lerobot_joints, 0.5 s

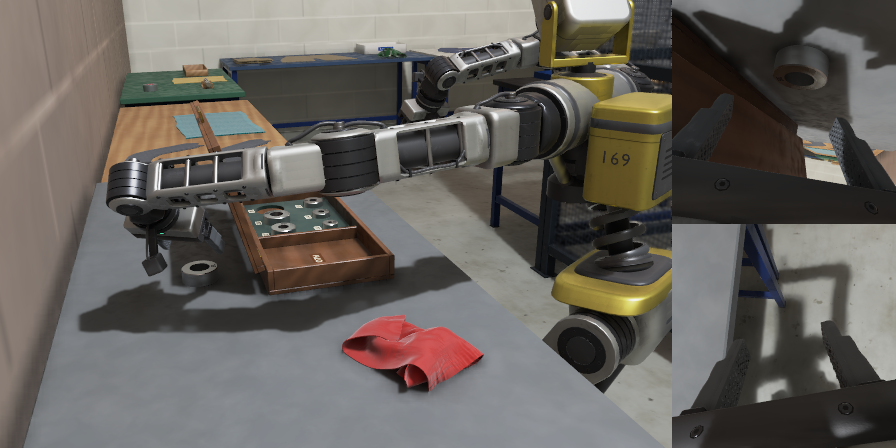R joints 108 36 -106 106 69 -78 88, 530 -155 118, 52 -14 -84, -25 -97 0, 64. L joints 89 78 -100 40 -35 92 -101, 417 572 88, 38 -64 -67, 86 50 0, 85. Torso joints 361. Base. Camera -448 1117 470, 66 -67 -34, -72 -69 -2
{"right_j1.pos": 107.8, "right_j2.pos": 35.9, "right_j3.pos": -106.4, "right_j4.pos": 106.1, "right_j5.pos": 69.0, "right_j6.pos": -77.8, "right_j7.pos": 87.9, "right_grip.pos": 58, "left_j1.pos": 89.1, "left_j2.pos": 78.4, "left_j3.pos": -99.7, "left_j4.pos": 39.9, "left_j5.pos": -34.6, "left_j6.pos": 91.8, "left_j7.pos": -101.0, "left_grip.pos": 78, "t1.pos": 360.6, "forward.pos": 0.0, "left.pos": 0.0, "turn_left.pos": 0.0}

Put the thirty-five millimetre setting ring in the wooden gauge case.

{"right_j1.pos": 107.8, "right_j2.pos": 35.9, "right_j3.pos": -106.4, "right_j4.pos": 106.1, "right_j5.pos": 69.0, "right_j6.pos": -77.8, "right_j7.pos": 87.9, "right_grip.pos": 58, "left_j1.pos": 80.8, "left_j2.pos": 73.1, "left_j3.pos": -99.9, "left_j4.pos": 37.0, "left_j5.pos": -28.8, "left_j6.pos": 86.3, "left_j7.pos": -104.6, "left_grip.pos": 78, "t1.pos": 360.6, "forward.pos": -0.1, "left.pos": 0.0, "turn_left.pos": 0.0}
